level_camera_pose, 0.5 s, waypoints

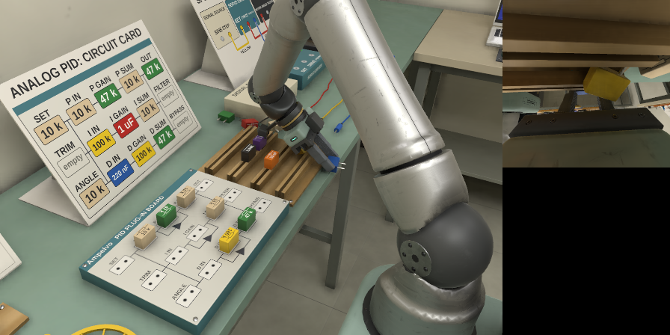R 181 598 876, 67 71 -22, 32 -1 95, 36. Camera 587, 0 58 82, 100 0 0
R545650469567571478532499595036

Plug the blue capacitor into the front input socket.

R540641462567571477516516597000
